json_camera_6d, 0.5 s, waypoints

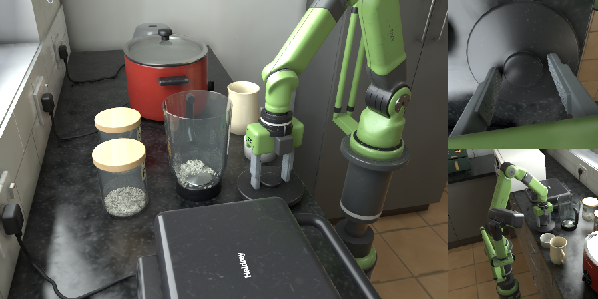R 101 68 891, -2 86 51, 92 -19 35, 64. Camera 547, 2 -86 -52
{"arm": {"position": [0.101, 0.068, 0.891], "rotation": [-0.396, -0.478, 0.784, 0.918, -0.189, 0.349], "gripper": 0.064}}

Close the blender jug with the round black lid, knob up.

{"arm": {"position": [0.101, 0.067, 0.891], "rotation": [-0.396, -0.478, 0.784, 0.918, -0.190, 0.348], "gripper": 0.041}}
